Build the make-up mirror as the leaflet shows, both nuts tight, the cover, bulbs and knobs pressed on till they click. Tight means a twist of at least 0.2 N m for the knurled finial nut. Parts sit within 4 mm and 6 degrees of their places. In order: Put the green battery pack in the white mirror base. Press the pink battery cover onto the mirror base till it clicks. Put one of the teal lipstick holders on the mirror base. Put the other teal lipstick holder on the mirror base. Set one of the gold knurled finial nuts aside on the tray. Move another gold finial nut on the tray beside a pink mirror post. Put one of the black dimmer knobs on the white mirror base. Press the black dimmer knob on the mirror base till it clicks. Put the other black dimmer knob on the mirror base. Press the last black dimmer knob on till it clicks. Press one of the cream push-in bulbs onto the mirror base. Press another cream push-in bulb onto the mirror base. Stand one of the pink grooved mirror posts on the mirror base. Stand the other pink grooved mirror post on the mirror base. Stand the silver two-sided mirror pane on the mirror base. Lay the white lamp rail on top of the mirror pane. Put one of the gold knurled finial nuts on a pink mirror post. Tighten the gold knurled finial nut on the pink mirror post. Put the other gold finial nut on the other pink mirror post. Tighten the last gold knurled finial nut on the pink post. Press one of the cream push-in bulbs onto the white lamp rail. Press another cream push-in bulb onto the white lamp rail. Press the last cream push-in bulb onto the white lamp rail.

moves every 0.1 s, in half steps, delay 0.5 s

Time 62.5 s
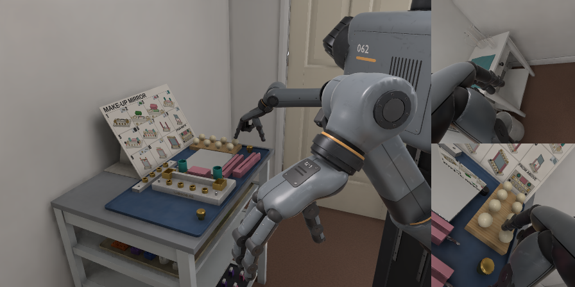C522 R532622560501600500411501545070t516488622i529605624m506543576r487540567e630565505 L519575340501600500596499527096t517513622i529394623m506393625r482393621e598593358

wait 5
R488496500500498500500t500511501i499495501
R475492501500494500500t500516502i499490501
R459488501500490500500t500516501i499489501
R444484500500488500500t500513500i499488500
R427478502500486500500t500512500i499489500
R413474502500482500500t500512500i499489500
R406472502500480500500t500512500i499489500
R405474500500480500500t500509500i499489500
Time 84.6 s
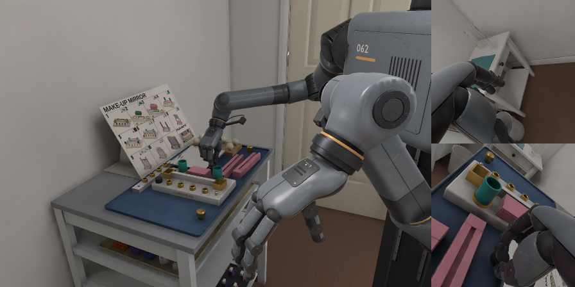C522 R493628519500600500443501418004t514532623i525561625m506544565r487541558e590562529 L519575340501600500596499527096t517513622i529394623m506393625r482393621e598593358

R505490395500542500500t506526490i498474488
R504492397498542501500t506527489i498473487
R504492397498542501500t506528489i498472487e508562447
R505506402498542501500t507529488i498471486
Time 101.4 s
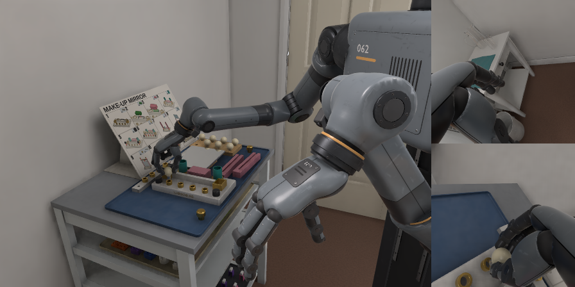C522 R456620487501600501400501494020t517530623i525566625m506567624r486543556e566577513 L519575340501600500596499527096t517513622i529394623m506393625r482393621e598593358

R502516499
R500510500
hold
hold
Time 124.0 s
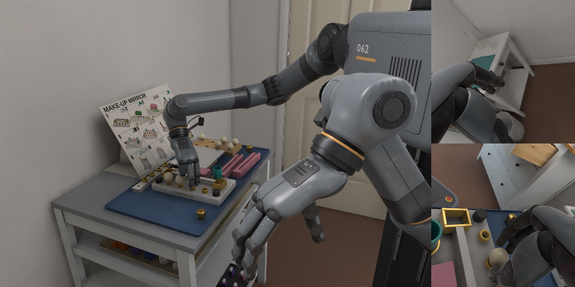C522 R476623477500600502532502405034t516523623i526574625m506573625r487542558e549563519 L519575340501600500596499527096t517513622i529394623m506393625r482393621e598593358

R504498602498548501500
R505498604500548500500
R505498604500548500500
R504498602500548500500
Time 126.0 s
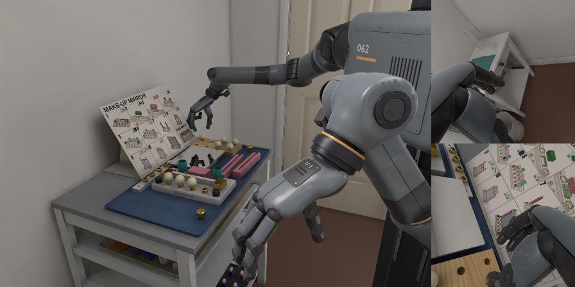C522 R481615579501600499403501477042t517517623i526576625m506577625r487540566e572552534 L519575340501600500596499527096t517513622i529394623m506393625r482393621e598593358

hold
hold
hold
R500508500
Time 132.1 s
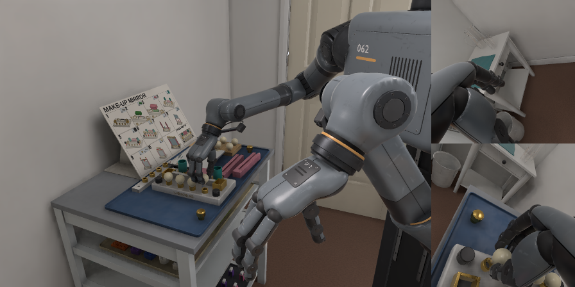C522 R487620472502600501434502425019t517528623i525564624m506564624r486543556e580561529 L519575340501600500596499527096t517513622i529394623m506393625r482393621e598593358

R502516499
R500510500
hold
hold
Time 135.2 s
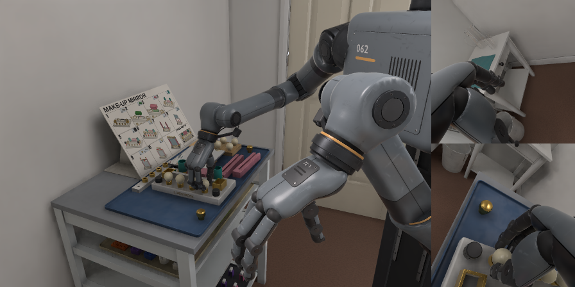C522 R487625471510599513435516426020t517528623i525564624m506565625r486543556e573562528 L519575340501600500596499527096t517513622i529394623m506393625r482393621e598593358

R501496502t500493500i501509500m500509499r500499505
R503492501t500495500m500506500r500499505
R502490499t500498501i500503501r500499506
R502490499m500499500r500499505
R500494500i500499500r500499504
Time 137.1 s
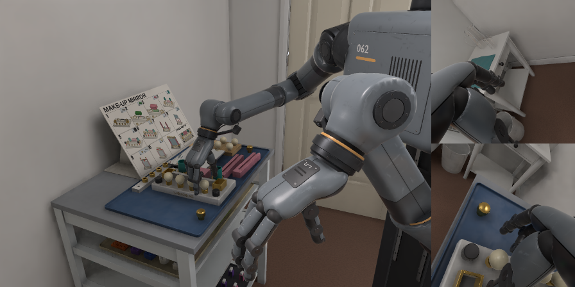C522 R487623471510599513435516426062t517494624i528600625m506545587r487540567e573561529 L519575339501600500596499527096t517513622i529394623m506393625r482393621e598593358

hold
R500496500
R500486500
R503474505500498500500t501503501i500498501
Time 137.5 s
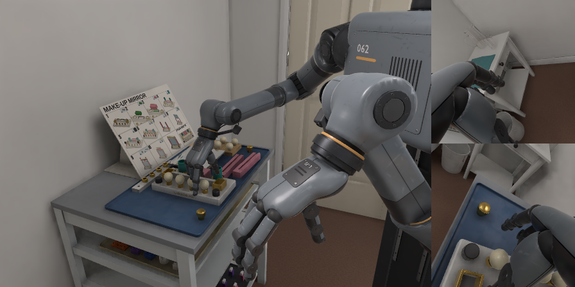C522 R487623471510599512435516426071t516487622i529605624m506544575r487540567e573561529 L519575339501600500596499527096t517513622i529394623m506393625r482393621e598593358

R515470521499488498500t500508502i499492501
R530470543496474498500t500511502i499489501
R546484566495460499500t500512501i499488500
R558500582493450500500t500512500i499489500
R561506592492446498500t500510500i499488500e546470515
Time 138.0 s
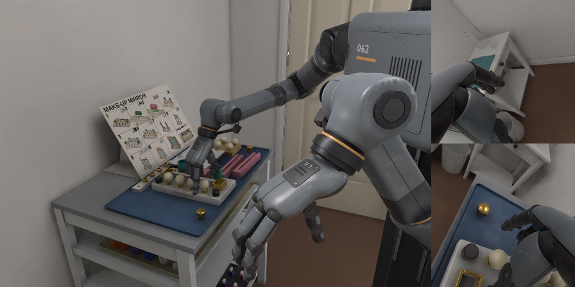C522 R487621472510599512435516426071t516487622i529605624m506544575r487540567e573560530 L519575339501600500596499527096t517513622i529394623m506393625r482393621e598593358

R561506592492444498500t500511500i499488500
R563506591492444498500t500512500i499488500
R562508593494444497500t500510500i499490500
R562508593492444495500t500508500i500495500
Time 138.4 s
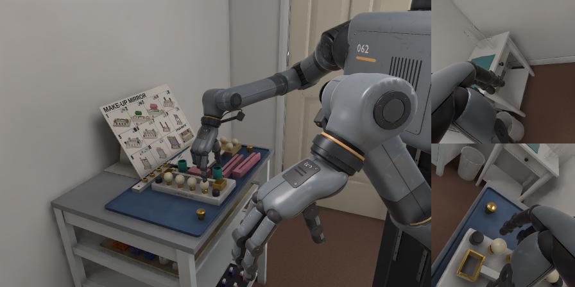C522 R493616480508599512450514415054t517498624i528593625m506544575r487540567e578552534 L519575339501600500596499527096t517513622i529394623m506393625r482393621e598593358

R564508592492444495500t500499500i500496500
R564508592494444497500t501513498i499483496m500500498r500500498
R561506592492444498500t500501500i500499500m500500501r500501500
R561506592494446497500t500506499i500496499m500499500r500501500
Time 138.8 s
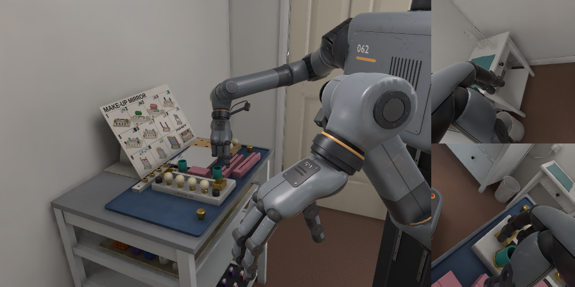C522 R507617500504600508489508401033t517512624i526578625m506544575r487540567e588547537 L519575340501600500596499527096t517513622i529394623m506393625r482393621e598593358

R559510588494448497500t500498501i501508502m500500501r500500501e497476506
R549522571496456498500t500499500
R535536551496468498500
R520536530499482498500i500502500
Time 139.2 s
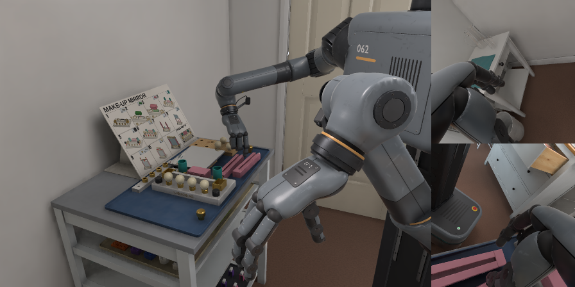C522 R520618520503600503531502405021t517519624i525568624m506544574r487540566e591544538 L519575340501600500596499527096t517513622i529394623m506393625r482393621e598593358

R507530512
R502516503502498499500
hold
R500500500
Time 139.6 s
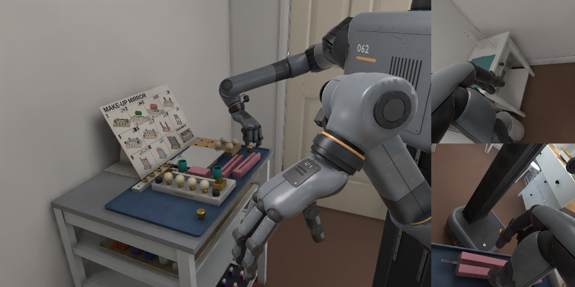C522 R533621538503600498564496423018t517522624i526570625m506544575r487541567e590540539 L519575340501600500596499527096t517513622i529394623m506393625r482393621e598593358

hold
hold
R500508500
R502518499
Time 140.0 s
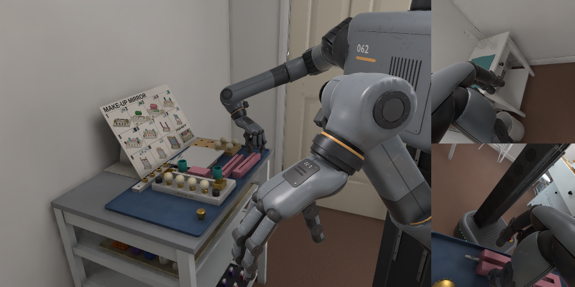C522 R535627542505600497570495429020t517521623i526572625m506544575r487540567e588542538 L519575340501600500596499527096t517513622i529394623m506393625r482393621e598593358

R502528499
R499532498t500503500i500497500
R499528498t500505500i500495500
R500520500i500495500
R500510500t500501500i500499500
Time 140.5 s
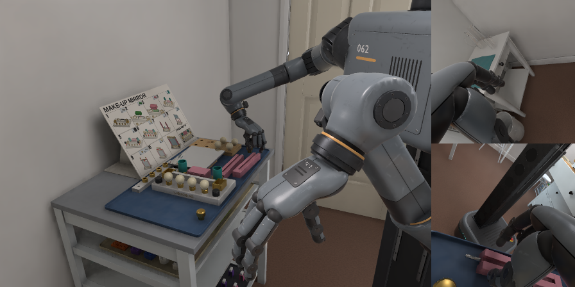C522 R535628542505600497570495429020t517521623i526572625m506544575r487540567e588543538 L519575340501600500596499527096t517513622i529394623m506393625r482393621e598593358

R502506499t501504499i500496499m500500499
Rt501510498i499492498m500500497r500500497
Rt501514497i499488497
Rm500500497r500500497
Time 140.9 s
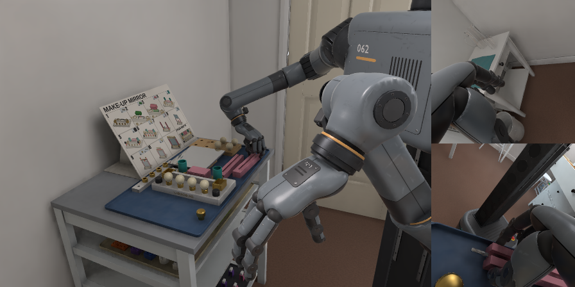C522 R535635542505600497570495429016t517524624i525569625m506544575r487540567e586547537 L519575340501600500596499527096t517513622i529394623m506393625r482393621e598593358

Rt502513497i499488497m500500497r500500497
R502502499m500500497r500500497
R501494497m500500497r500500497
R500482496
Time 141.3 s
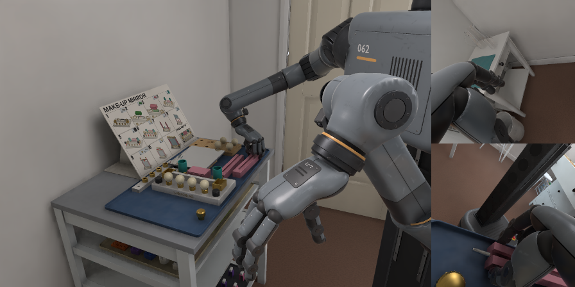C522 R535635542505600498570495429015t517524623i525567625m506544574r487540566e586547537 L519575339501600500596499527096t517513622i529394623m506393625r482393621e598593358

R496462493m500500497r500501497
R493446488
R490436483m500500497r500501498
R486432476
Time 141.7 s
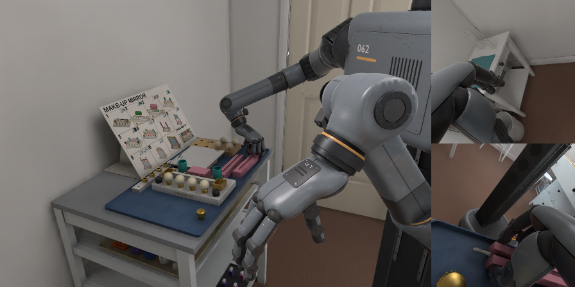C522 R535635542505600498570495429014t516525623i525567625m506544570r487540562e586547537 L519575339501600500596499527096t517513622i529394623m506393625r482393621e598593358

R482432469m500501498r500501498e504470507
R480436466e501474506
R481446467e496480505
R482456469e490474506
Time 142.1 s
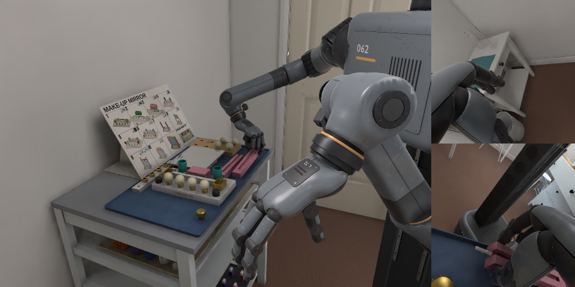C522 R534628540505600498570495429014t516525623i525567625m506544567r487541558e588543538 L519575340501600500596499527096t517513622i529394623m506393625r482393621e598593358

R486470476e487474505
R491482485e489476504
R496492493
R499496498
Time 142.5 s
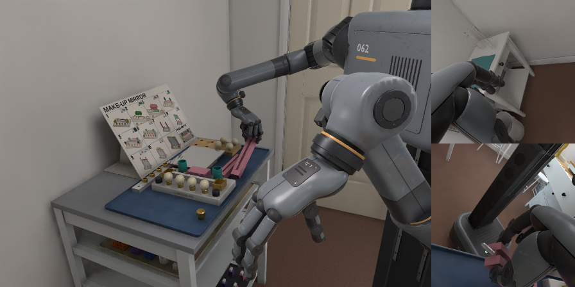C522 R530613534504600498570496429014t516525623i525567625m506545564r486542556e589537539 L519575340501600500596499527096t517513622i529394623m506393625r482393621e598593358

hold
hold
Rt504516496i499484495r500500501
R500498500t506529490i498472488m500500501
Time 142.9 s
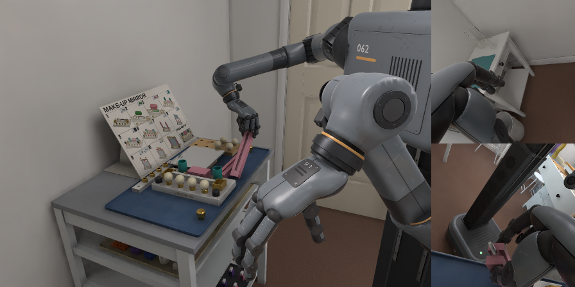C522 R527606529505600498570495429014t516526623i525567625m506545564r486542556e587531541 L519575339501600500596499527096t517513622i529394623m506393625r482393621e598593358

R500494500t507539483i497463480
R500490500m500499500
R502482499t508540482i497462479m500500499
R501470497i497462480
R501452497t510538483i497463481
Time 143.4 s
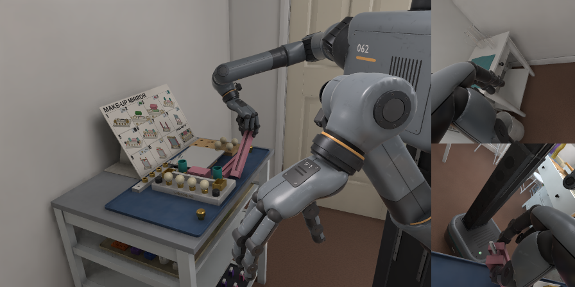C522 R527606528505600498570495429013t516526623i525566625m506545564r486542557e587531541 L519575340501600500596499527096t517513622i529394623m506393625r482393621e598593358

R497436495499504498500t510536485i497466483r500500499
R491422480499518491500t510533487i497468485e497482502
R483420464501530486500t510531488i497469486e488478503
R475440450502540480500t510530489i498471487e476478503
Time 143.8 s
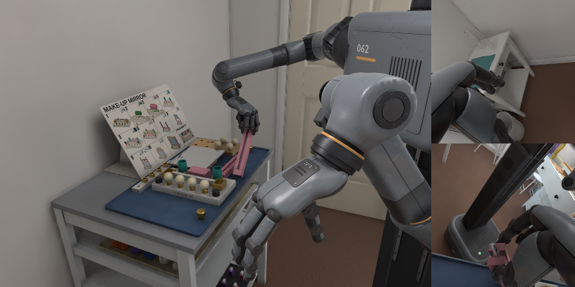C522 R527603528505600498570495428012t513527623i525566624m506545564r486542557e588531541 L519575340501600500596499527096t517513622i529394623m506393625r482393621e598593358

R471464443500548477500t509529490i497471488
R468476442500552477500i498472488
R468480442500552477500t508529490
R470482441500552477500t507528490i498473489
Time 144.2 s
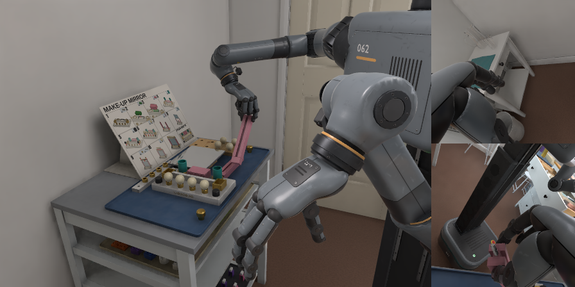C522 R526588525508600498563493422013t514527623i525566625m506545564r486542556e589528541 L519575340501600500596499527096t517513622i529394623m506393625r482393621e598593358

R472482440500550477500
R472482440500550477500e498506501
R472482440501552478500t506531489i497471487e502512499
R471482443501552478500e504508500
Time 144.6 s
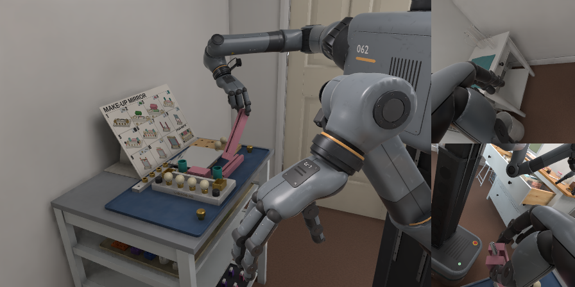C522 R520579513524597494529487405013t516526623i525567625m506545564r486542556e584524541 L519575339501600500596499527096t517513622i529394623m506393625r482393621e598594358

R474486444501552478500e506514499
R473496442501552478500e506516499
R474508444501548478500e503500501
R480532458500536484500e501494502
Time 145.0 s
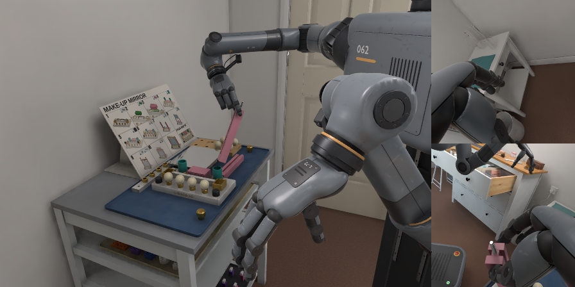C522 R514575499537591484489487401013t517526623i525567625m506545564r486542556e581523541 L519575339501600500596499527096t517513622i529394623m506393625r482393621e598594358

R487552475499524491500e498496501
R494548490501512497500e495502499
R499536498e497506499
R500518500
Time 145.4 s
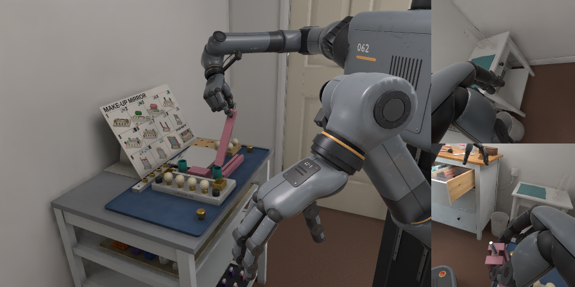C522 R508573486544585470451494413013t516526623i525567625m506545564r486542556e582525541 L519575340501600500596499527096t517513622i529394623m506393625r482393621e598593358

hold
hold
R499502498502498503500
R499506498503496505500
